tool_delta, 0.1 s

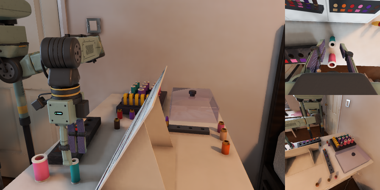R -177 289 478, 0 100 0, -14 0 -99, 45. Base. Camera 377, 0 28 96, 100 1 0

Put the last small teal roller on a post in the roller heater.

R501500523 B500500500
